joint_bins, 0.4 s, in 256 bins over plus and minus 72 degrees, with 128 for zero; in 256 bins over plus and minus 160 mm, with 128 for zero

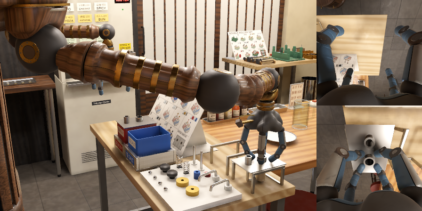R joints 38 77 -93 75 78 -84 -7, 801 -255 82, 0 0 -100, 70 71 0, 44, tips 0 -31 179, 32 0 179, 0 32 179, -32 0 179. L joints 94 87 -93 115 86 -88 -24, 498 570 194, 1 -1 -100, -70 71 -1, 176, tips 0 98 179, 97 0 179, 0 -98 179, -98 0 179. Torso joints 322. Base. Camera -26 -1191 639, 39 87 -29, 91 -42 -2

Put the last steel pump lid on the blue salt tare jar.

128 128 128 128 128 128 128 18 128 132 127 124 128 128 128 125 127 131 128 127 128 128 128 128 128 128 128 230 128 128 128 128 128 128 128 128 128 128 128 128 128 128 128 128
